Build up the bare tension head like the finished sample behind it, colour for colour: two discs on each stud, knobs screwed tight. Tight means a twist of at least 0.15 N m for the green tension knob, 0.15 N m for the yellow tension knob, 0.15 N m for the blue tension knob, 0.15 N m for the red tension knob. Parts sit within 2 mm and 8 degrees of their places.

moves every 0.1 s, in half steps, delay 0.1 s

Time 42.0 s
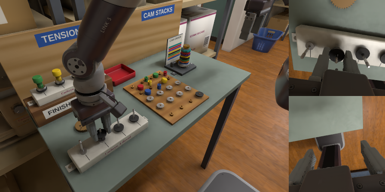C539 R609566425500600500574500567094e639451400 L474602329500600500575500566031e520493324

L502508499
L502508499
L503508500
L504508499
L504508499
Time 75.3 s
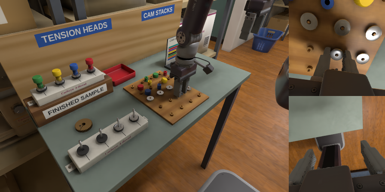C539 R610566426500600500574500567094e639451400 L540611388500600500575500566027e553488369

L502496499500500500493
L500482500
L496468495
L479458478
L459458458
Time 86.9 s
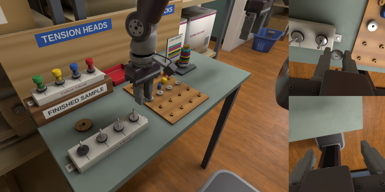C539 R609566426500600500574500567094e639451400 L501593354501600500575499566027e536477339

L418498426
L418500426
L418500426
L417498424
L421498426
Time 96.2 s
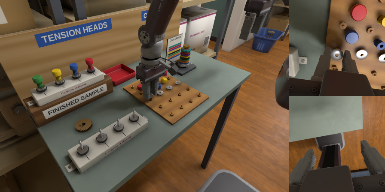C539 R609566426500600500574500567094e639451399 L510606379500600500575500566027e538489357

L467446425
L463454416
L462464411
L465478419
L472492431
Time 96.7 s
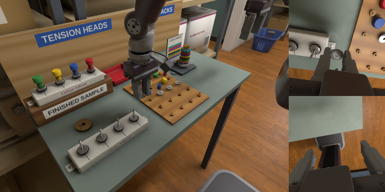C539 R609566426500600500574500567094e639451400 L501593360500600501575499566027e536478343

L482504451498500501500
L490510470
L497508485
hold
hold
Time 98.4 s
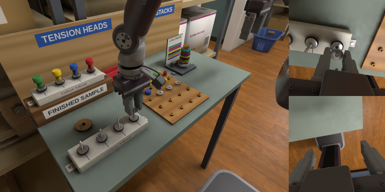C539 R609566426500600500574500567094e639451399 L496598349500600500575500566027e531482337

L502508499
L503508500
L503508500
L503510500
L502510499
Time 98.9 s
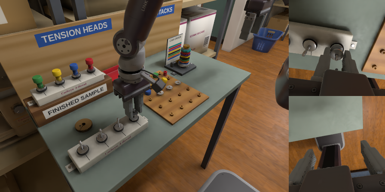C539 R609566426500600500574500567094e639451399 L496601349500600500575500566027e530484337

L502508499
L502508499
L503508500
L504510499
L504508499
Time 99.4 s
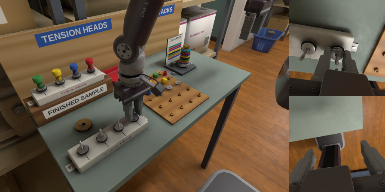C539 R609566426500600500574500567094e639451399 L496604349500600500575500566027e529486337

hold
hold
L502498499500500500511
hold
hold
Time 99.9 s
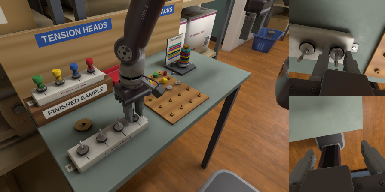C539 R609566426500600500574500567094e639451400 L496605349500600500575500566038e529487338

hold
L503486500
L503464500
L507446510
L517438523500500500503
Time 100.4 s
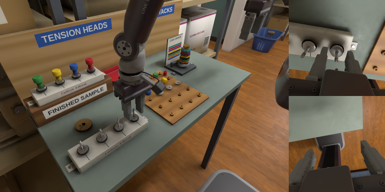C539 R609566426500600500574500567094e639451399 L496600349500600500575500566038e530485337

L531450546
L546478573
L556504590
L558518596
L559522593
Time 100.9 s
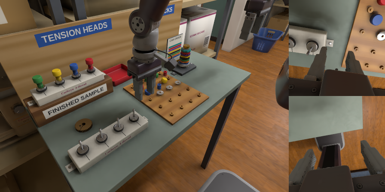C539 R609566426500600500574500567094e639451400 L506594365500600499575500566041e538478345

L559524591
L554526584
L546528570
L532530551
L520528530
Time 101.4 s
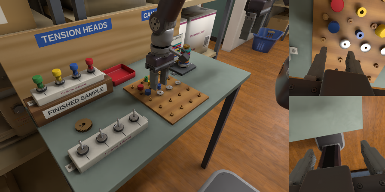C539 R610566426500600500574500567094e639451399 L519601387500600499575500566041e544483360

L511522515
L505510504
hold
hold
L502498499
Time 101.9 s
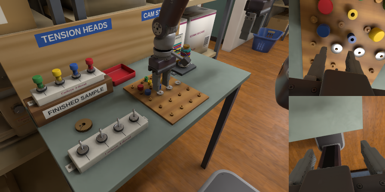C539 R610566426500600500574500567094e639451399 L521605390500600500575500566041e545487364

L502506499
L502518499
L502526499
L502524499
L502516499
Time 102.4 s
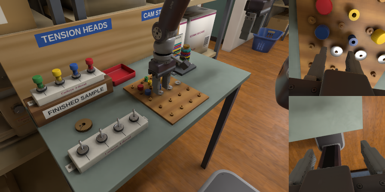C539 R610566426500600500574500567094e639451399 L521609390501600500575500566041e544490365

L500510497
L502504499
L502500499
hold
L502498499500500500484
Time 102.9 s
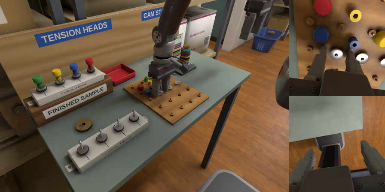C539 R610566426500600500574500567094e639451399 L521611390500600500575500566041e543492366

hold
hold
hold
L500496497500500500493
L500484497
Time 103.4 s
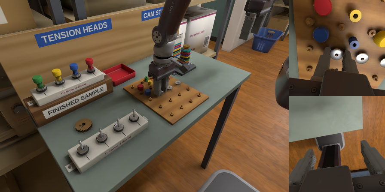C539 R610566426500600500574500567094e639451399 L521611390501600500575500566027e543492366

L498470494
L486458478
L471452457
L457454435
L447460420
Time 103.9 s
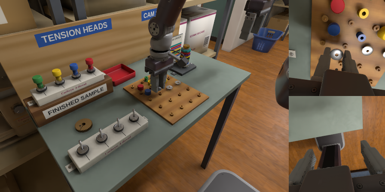C539 R610566426500600500574500567094e639451399 L517602384501600500575499566027e543486361

L441464412
L439464410498500501500
L439470410
L439476410
L438486409
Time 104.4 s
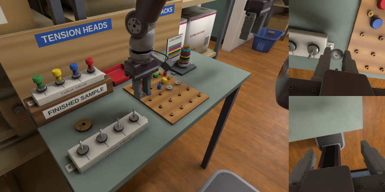C539 R609566426500600500574500567094e639451400 L501594361501600501575499566027e537479345

L437494410
L447500420
L456502433
L469506454
L482508471
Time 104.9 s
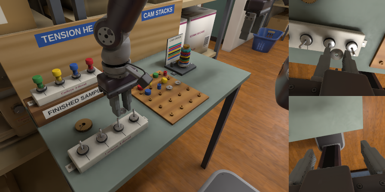C539 R609566425500600500574500567094e639451400 L487593341501600500575499566027e530481332

L495506486
L499500496
L502498499
hold
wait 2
L502502499
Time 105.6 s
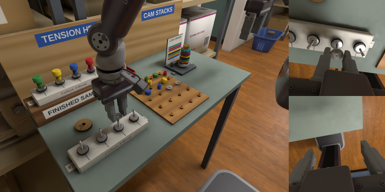C539 R609566426500600500574500567094e639451399 L485594339500600500575500566027e528483330

L502504499
L503508500
L503508500
L503510500
L503508500
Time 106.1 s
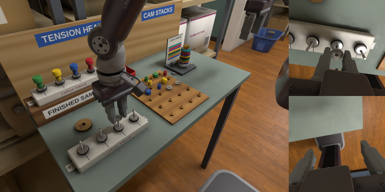C539 R609566426500600500574500567094e639451399 L485596339500600500575500566027e527484330

L503508500
L503508500
L502510499
L502508499
L502508499
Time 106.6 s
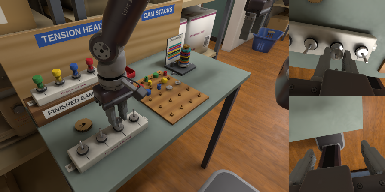C539 R609566426500600500574500567094e639451399 L485599339500600500575500566027e526486330

L503508500
L503508500
L503508500
L504508499
L504508499
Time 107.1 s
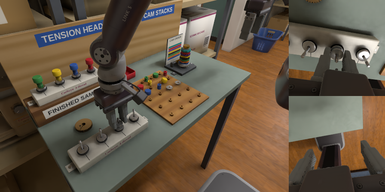C539 R609566426500600500574500567094e639451399 L485602339500600500575500566027e525488330

L502508499
L502510499
L503508500
L503504500
hold
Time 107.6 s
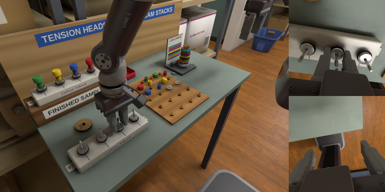C539 R609566426500600500574500567094e639451399 L485605339500600500575500566027e524490330

hold
L503500500500500500511
hold
hold
hold
L502484499
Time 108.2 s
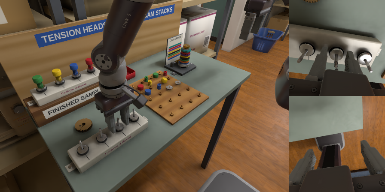C539 R609566426500600500574500567094e639451400 L485605339500600500575500566038e524491330

L502460499
L509442509500500500503
L523438525
L541450549
L559474573500500500500
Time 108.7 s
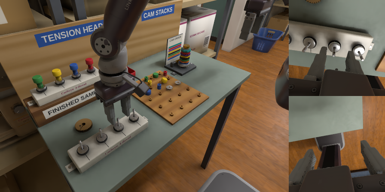C539 R609566425500600500574500567094e639451399 L487595341500600500575500566041e528483331

L571494590
L576504593
L576508593
L575512592
L575516592
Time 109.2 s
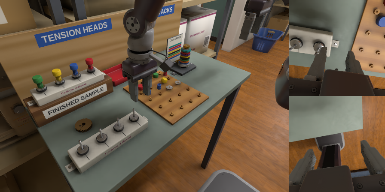C539 R609566426500600500574500567094e639451400 L503593363500600499575501566041e538478345

L575520592
L575520592
L575520592
L567522585
L558524572
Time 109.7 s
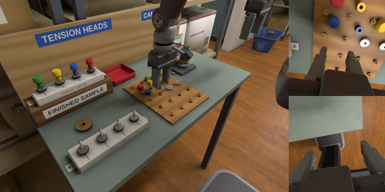C539 R609566426500600500574500567094e639451399 L522598386500600499575501566041e547481361

L542524551
L527526530
L513522515
hold
hold
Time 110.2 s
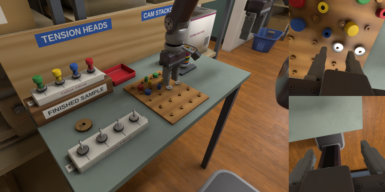C539 R610566426500600500574500567094e639451399 L531604399500600499575500566041e552487370

hold
hold
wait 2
L499500498
hold
L500498497
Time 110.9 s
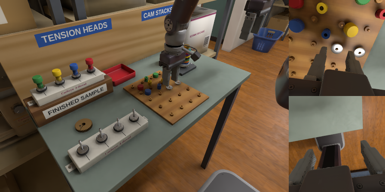C539 R610566426500600500574500567094e639451399 L531605399500600500575500566041e552488370

hold
hold
L502512499
L502524499
L502526499
L503520498
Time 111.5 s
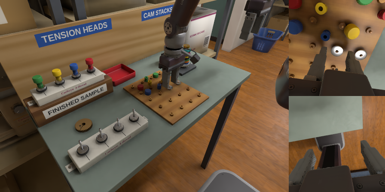C539 R610566426500600500574500567094e639451399 L531608399500600500575500566041e551490370

L502512499
L502508499
hold
hold
L502498499500500500484
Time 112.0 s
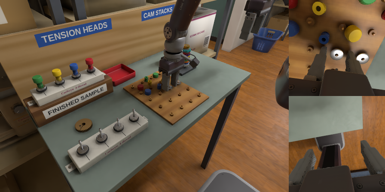C539 R610566426500600500574500567094e639451399 L531611399500600500575500566041e551493372

hold
hold
hold
L500496497500500500493
L500484497
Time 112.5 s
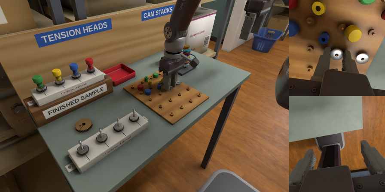C539 R610566426500600500574500567094e639451399 L531611399500600500575500566027e551493372

L497468492
L482458476
L464458454
L446462433
L434468417
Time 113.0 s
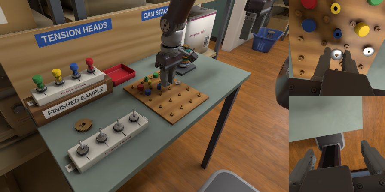C539 R610566426500600500574500567094e639451399 L526603392501600500575499566027e549486367

L429470410
L428472409
L429472410
L431474409
L428476409
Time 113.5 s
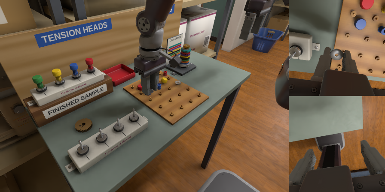C539 R609566426500600500574500567094e639451399 L507595370501600500575499566027e540480351

L428482409
L425490408
L425496408
L425498408
L429498410
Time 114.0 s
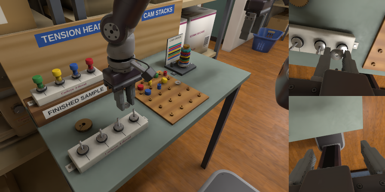C539 R609566426500600500574500567094e639451400 L488592346501600500575499566027e531481335

L437498420500500503500
L450502435
L464506454
L479508471
L489504485
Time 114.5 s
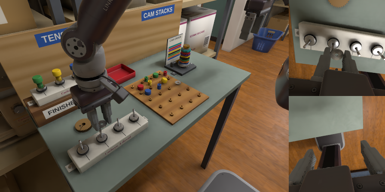C539 R609566425500600500574500567094e639451399 L475594329501600500575499566027e524487324

hold
hold
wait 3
L504498502
hold
hold
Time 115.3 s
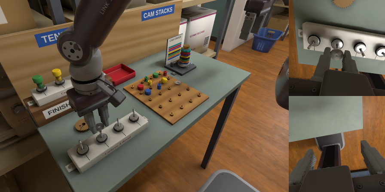C539 R609566425500600500574500567094e639451399 L474594328500600500575500566027e523488323

hold
hold
L503500500
L503502500
L503506500
L503508500
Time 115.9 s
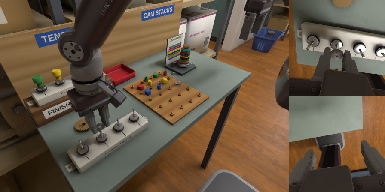C539 R609566425500600500574500567094e639451399 L474595329500600500575500566027e523488323

L503508500
L503508500
L503508500
L504508499
L504508499
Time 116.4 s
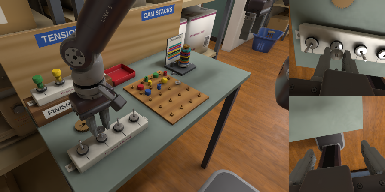C539 R609566425500600500574500567094e639451400 L474598329500600500575500566027e522490323

L503508500
L503508500
L503510500
L503510500
L503508500
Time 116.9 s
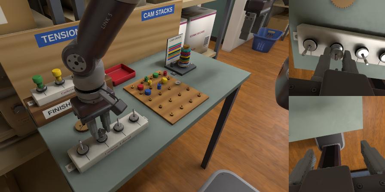C539 R609566425500600500574500567094e639451400 L474601329500600500575500566027e521492323

L503508500
L504508499
L504508499
L503508500
L503508500
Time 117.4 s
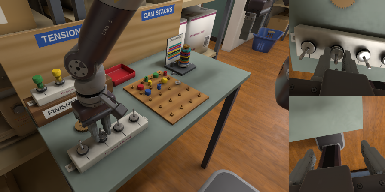C539 R609566425500600500574500567094e639451400 L474603329500600500575500566027e521494324

L503506500
hold
hold
L503500500500500500511
hold
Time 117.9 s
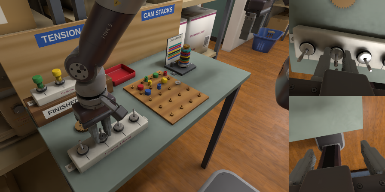C539 R609566425500600500574500567094e639451400 L474605329500600500575500566027e520495324

L502498499
L502496499
L502492499
L503474500
L505454504500500500503
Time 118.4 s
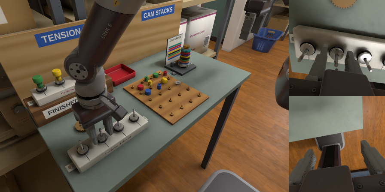C539 R609566425500600500574500567094e639451400 L474604329500600500575500566038e520495324

L516442515
L530442530
L549460553
L563482573
L572494581
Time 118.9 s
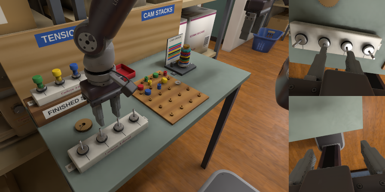C539 R609566425500600500574500567094e639451400 L481593337500600500575500566041e526485327

L573498583
L575498582
L576500583
L576504583
L573508583
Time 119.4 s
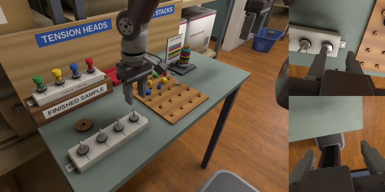C539 R609566426500600500574500567094e639451399 L499593358500600499575501566041e535479340

L573510583
L573512583
L573512583
L573514583
L573514583
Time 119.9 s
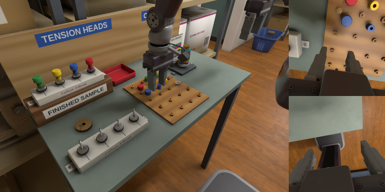C539 R609566426500600500574500567094e639451399 L518596380500600499575501566041e544479355

L573514583
L570514582
L569514581
L561516570
L550520555
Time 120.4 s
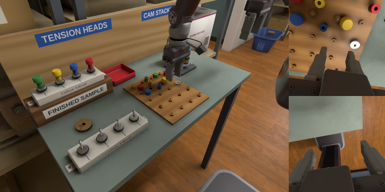C539 R610566426500600500574500567094e639451399 L535600401500600499575501566041e555483369

L533524535
L518524521
hold
L503504500
hold
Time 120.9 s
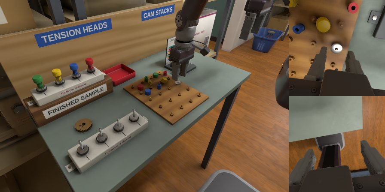C539 R610566426500600500574500567094e639451399 L541604408500600500575500566041e559489375

hold
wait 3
L499500498
hold
L500498497
hold
